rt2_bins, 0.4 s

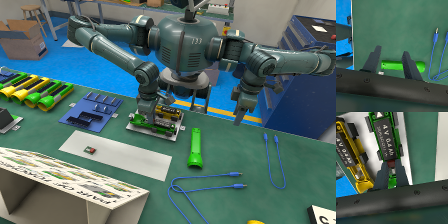R 409 -35 63, -7 5 -100, 100 0 -7, 15. L 369 271 134, 0 0 -100, 100 1 0, 44. Base. Camera 894 137 571, -72 -16 -67, -27 96 6

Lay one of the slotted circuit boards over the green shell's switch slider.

0 129 128 125 125 126 128 233 128 128 128 128 128 128 153 128 128 128
